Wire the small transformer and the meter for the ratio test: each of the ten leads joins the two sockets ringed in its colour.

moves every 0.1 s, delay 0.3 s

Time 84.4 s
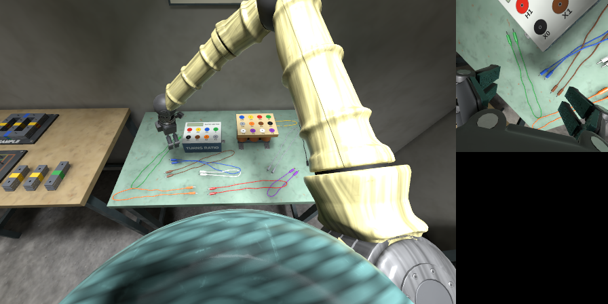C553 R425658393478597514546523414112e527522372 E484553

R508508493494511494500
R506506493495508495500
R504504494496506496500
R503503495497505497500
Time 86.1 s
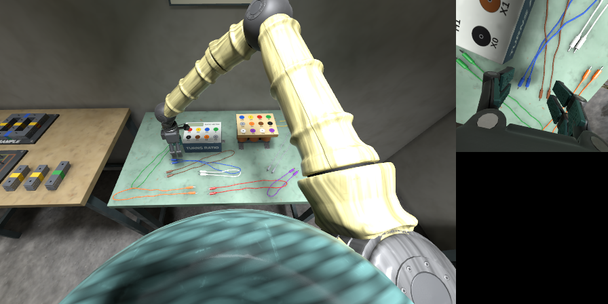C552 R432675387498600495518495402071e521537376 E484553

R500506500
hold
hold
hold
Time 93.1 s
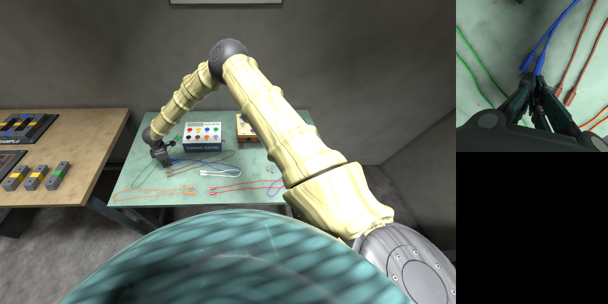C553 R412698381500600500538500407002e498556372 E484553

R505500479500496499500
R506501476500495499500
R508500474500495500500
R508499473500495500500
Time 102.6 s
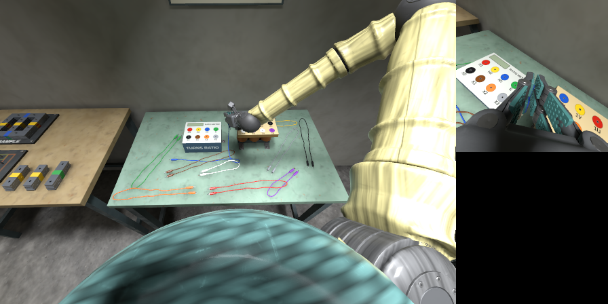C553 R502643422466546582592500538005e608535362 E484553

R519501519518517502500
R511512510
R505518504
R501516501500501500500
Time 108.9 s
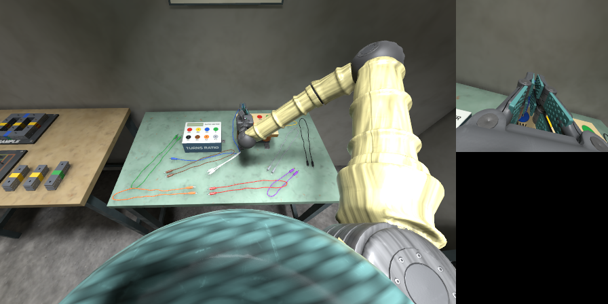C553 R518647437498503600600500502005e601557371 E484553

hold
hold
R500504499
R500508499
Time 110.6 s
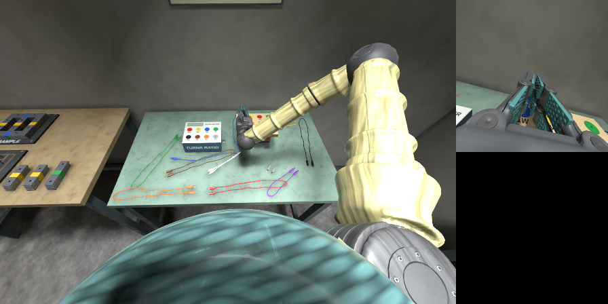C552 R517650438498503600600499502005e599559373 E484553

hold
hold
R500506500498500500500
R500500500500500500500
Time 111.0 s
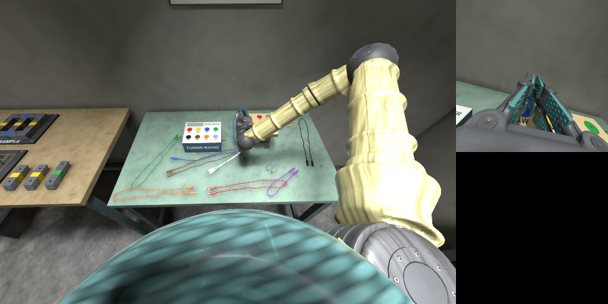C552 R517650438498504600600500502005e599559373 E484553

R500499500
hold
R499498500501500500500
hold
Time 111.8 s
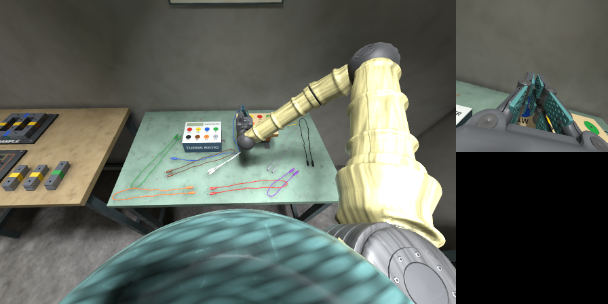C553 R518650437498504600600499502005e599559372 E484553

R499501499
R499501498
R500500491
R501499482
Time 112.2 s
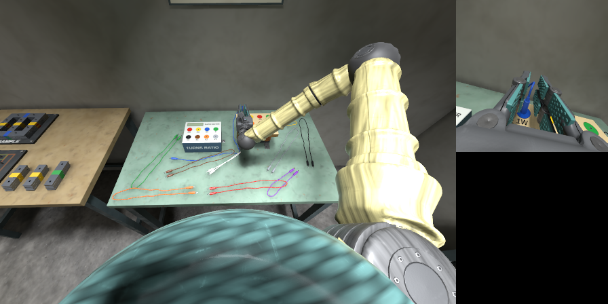C553 R518649437498503600600499502018e599559372 E484553

R501495468
R499490458499500500500e506495497
R493481461496498500500e506485495
R484473471492497500500
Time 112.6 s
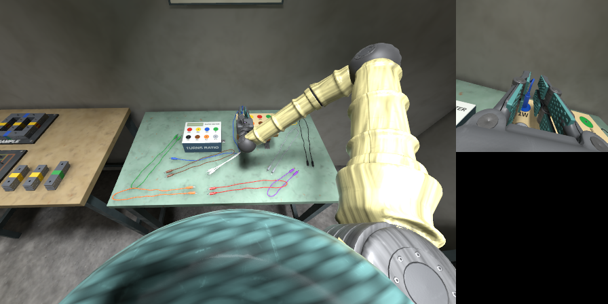C553 R518649429498503600600499502018e601559371 E484553

R470473479480494500500
R460479482467491500503
R455487482463494506500e502456488
R455496481464500511505e492469495
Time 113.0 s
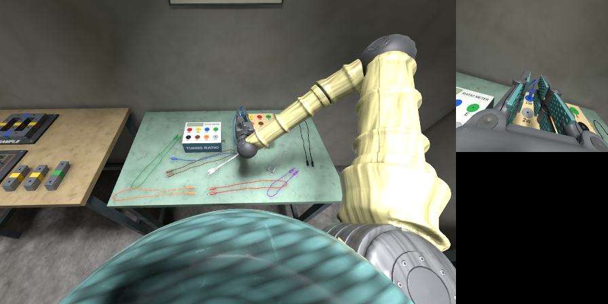C553 R513641416495513599600500506018e603553370 E484553

R453506483465507513500e478481504
R452513483466514514506e467492512
R451520481467521513500e459504518
R450525480468526512505e454514521
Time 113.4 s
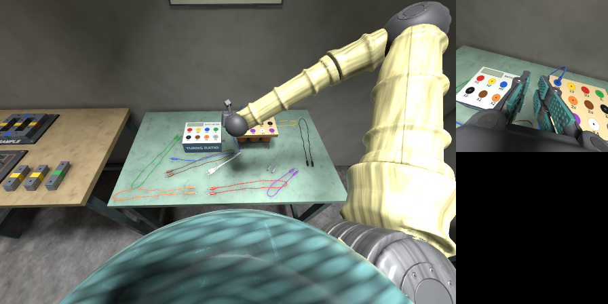C552 R492638408486564575598518503018e601535367 E484553

R450530481470530511500
R451532482472534509500
R452535483475537507500
R452536485477539506500
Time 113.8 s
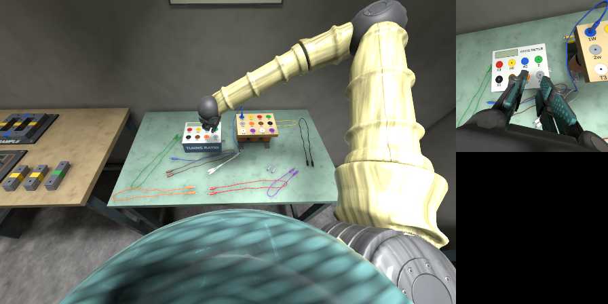C552 R473647401493588547589527463026e586538373 E484553

R457534488481537505500
R462531491485534503500
R475521494491523501500
R487511497496512501500
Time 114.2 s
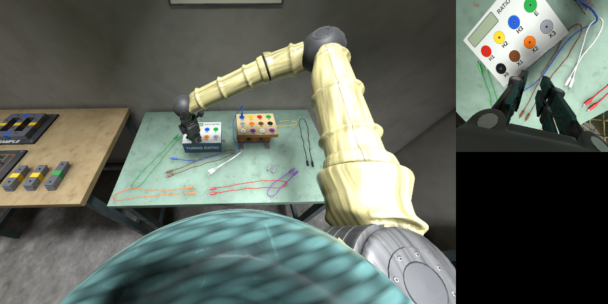C553 R453662394500599513551511414026e565552381 E484553

R494504499500506501500
R496503500500504501500
R496504500500504500500
R495505499500504500500
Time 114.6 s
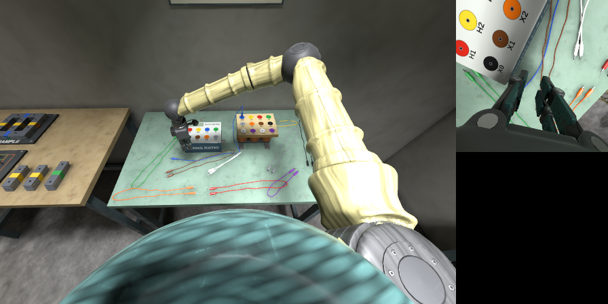C553 R443670392501600501521501402026e552563383 E484553

R490506493499502500500e481483498
R488507489498502500500e459452493
R493504497499504500500e444427484
R496503507501508500500e441430478
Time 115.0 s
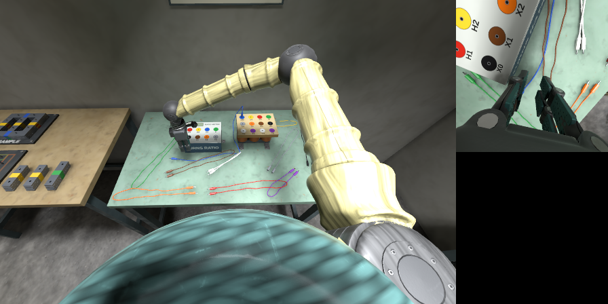C553 R441672391500600500516500401026e550563383 E484553

R492508506501512500500e438451476
R488514501500513500500e435467474
R485516500500513500500e437477473
R484516499501511500500e448491478
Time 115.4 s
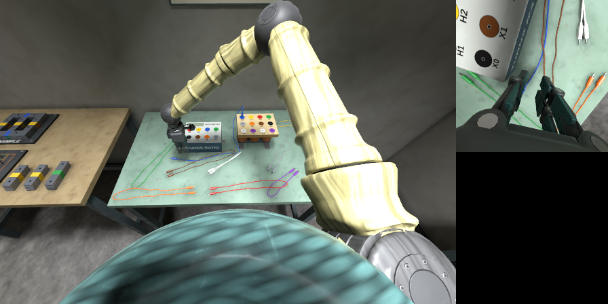C552 R437676391500600500505500400026e522534375 E484553

R485520499501506500500e462506487
R491521499500502500500
R496516501
R499509500
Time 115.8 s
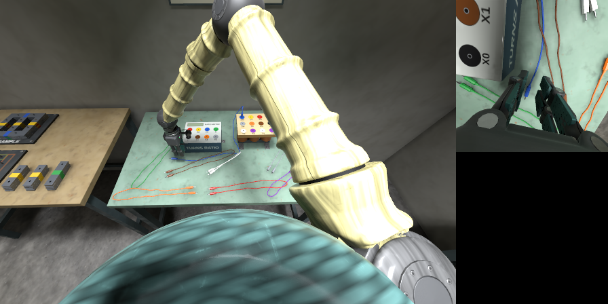C552 R431683391500600500490500401026e500530367 E484553

hold
R500500499
hold
hold
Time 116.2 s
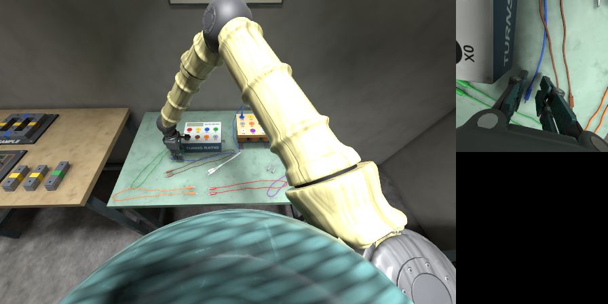C553 R429688391500600500489500401026e497534367 E484553

hold
R500503499499501500490
R500506499497501500500
R501506500496501500500
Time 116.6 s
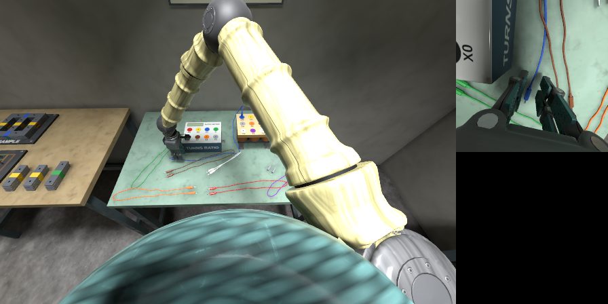C553 R429688391500600500489500401026e497534367 E484553

R501506500496501501500
R500509499
R500512500499500500500
R500513499499500500500
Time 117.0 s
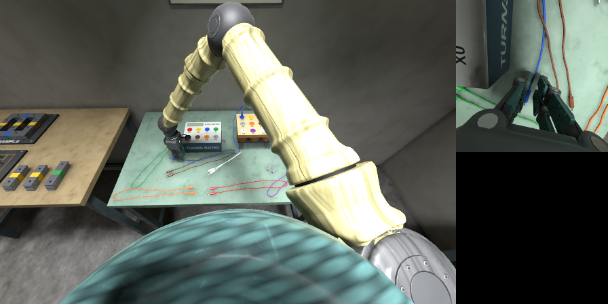C553 R429691391500600495487495401016e500538369 E484553

R500512499
R500509501
R500507500
hold
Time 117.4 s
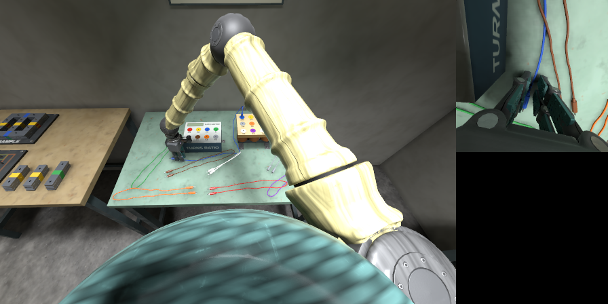C553 R430696390499600493487493401016e501543371 E484553

R500502499500500500484
hold
hold
hold
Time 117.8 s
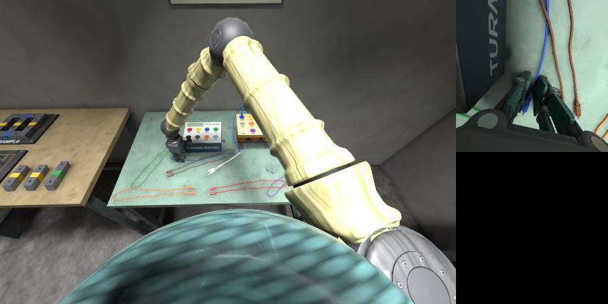C552 R430697391499600494487494401015e500545371 E484553

hold
hold
R500494500
R501483500500498500500
R504468501502492500500
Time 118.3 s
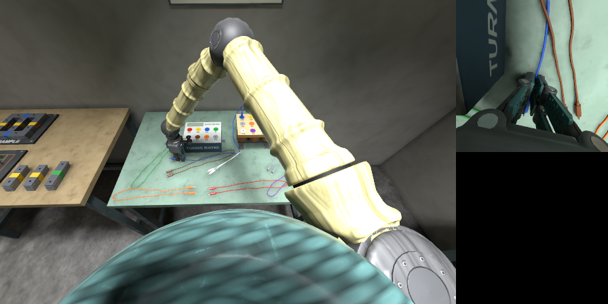C553 R430698391499600494487494401006e500545371 E484553

R508457501504483500500
R510456502509468501500
R512460504514456501500
R515465508517452501500
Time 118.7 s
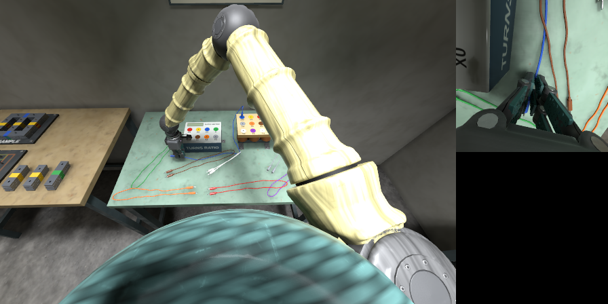C553 R431688391499600496496496400006e502539370 E484553

R515469511517453501500
R516474513516459500500e497461478
R516478515516465500500e486462472
R514482514514472500500e482469472
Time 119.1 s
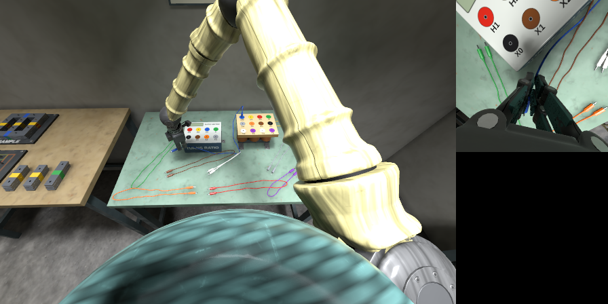C552 R438670395492598518564519425006e508515363 E484553

R512486511511478500500e501483489
R512489511510482500500e533497511
R514491513509484501500e552506523
R516488518512482501500e565511527
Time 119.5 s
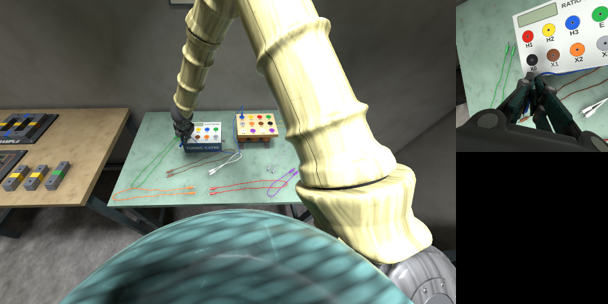C552 R444662401481593532589530466006e505502354 E484553

R518485520515479501500e571514526
R520484522517478501500e574517522
R523484526520478502500e578523520
R527484529523479502500
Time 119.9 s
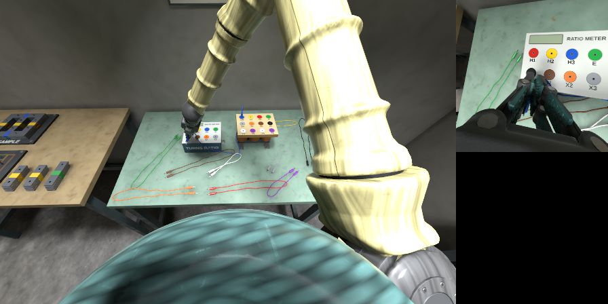C553 R450657407470586541594534497006e530506363 E484553

R529483533528483501500
R531483536534488500500
R525486531536497498500e539539511
R518492523536506497500e501533513
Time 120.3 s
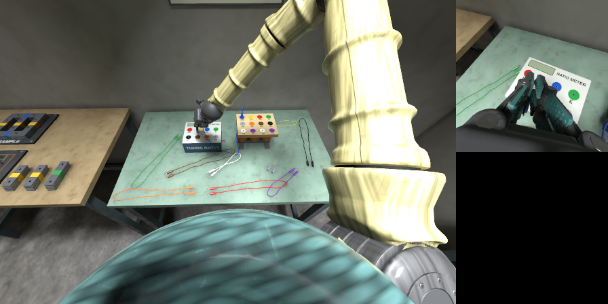C553 R461649419455569556589529536006e561516370 E484553

R508497514533515498500e473534517
R501502506528521500500e456539519
R497506499524525501500e444545518
R495512495523528502500e437555516
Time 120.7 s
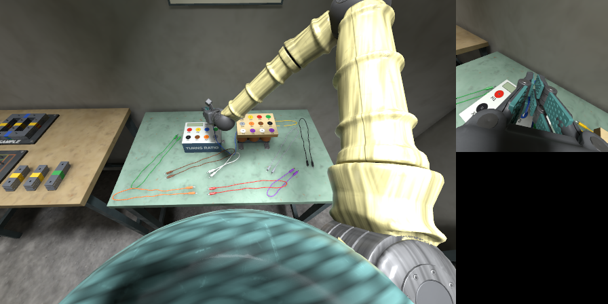C553 R469645430460535585591505540006e567531375 E484553

R493518492520525502500
R493526492511514501500
R496527494504505501500
R499521497
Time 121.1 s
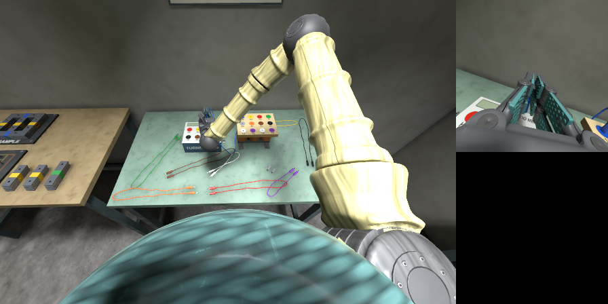C553 R468648429490507599599499510006e550545381 E484553

R499514499
hold
hold
R501499500
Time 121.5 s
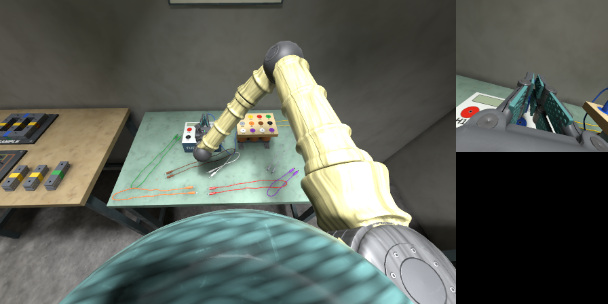C553 R466658427498500600600500502006e538562383 E484553

hold
hold
R500504500
R500508500
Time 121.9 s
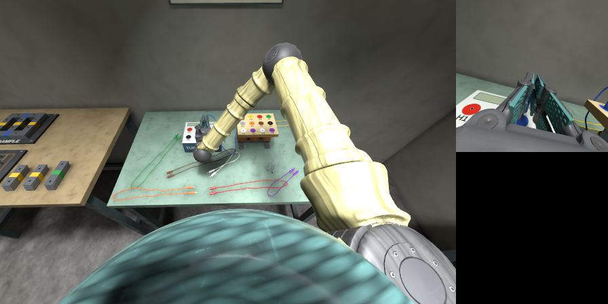C553 R466659427498500600600500502006e539562383 E484553

R500507500500500501500
R500505500
R500504499
R500505499
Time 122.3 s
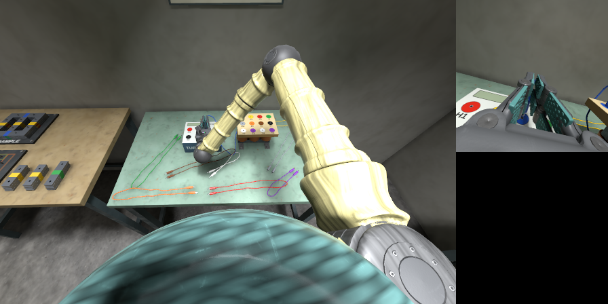C553 R467661427498500600600500502006e539564383 E484553

hold
hold
hold
R500504500
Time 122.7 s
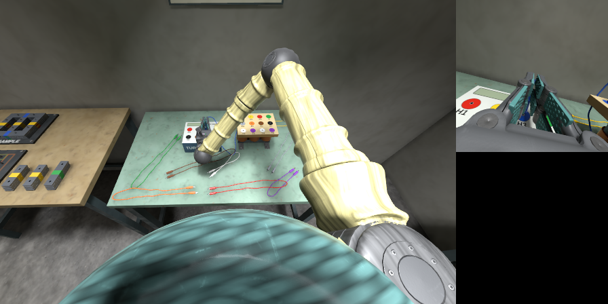C552 R467663427498500600600501502006e538566383 E484553

R500508500
R500510500499500500500
R500510500498500499500e497502500
R500512500496500499500
R500512499496500500500
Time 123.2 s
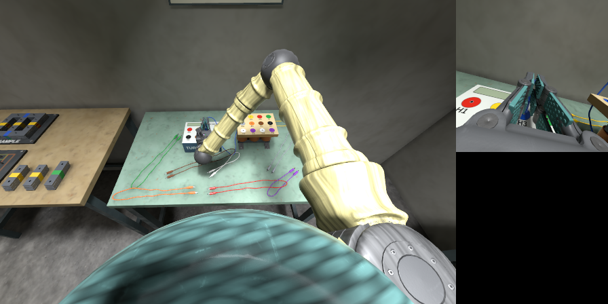C552 R466664427498500600600501502006e538568383 E484553

R500511499
hold
hold
R500505500498500499500
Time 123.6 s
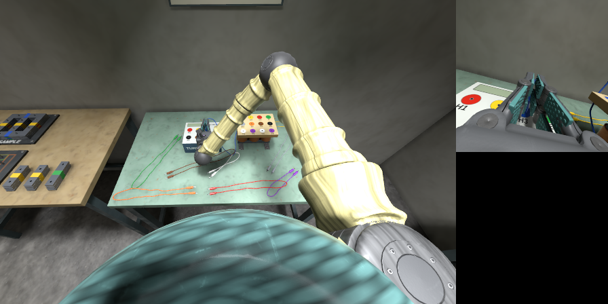C552 R466666428498501600600501502006e537569384 E484553

R500500500499500499500
R500499500500500500500
hold
hold
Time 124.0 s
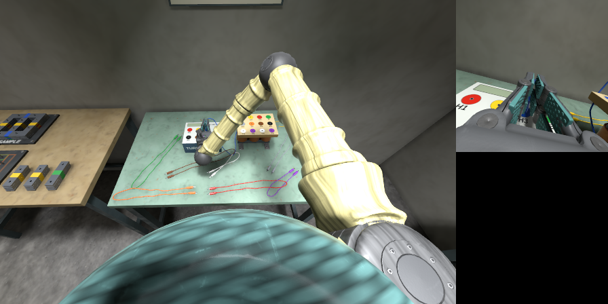C552 R466666428498500600600501502006e537569383 E484553

R500499500500500500512
hold
hold
hold
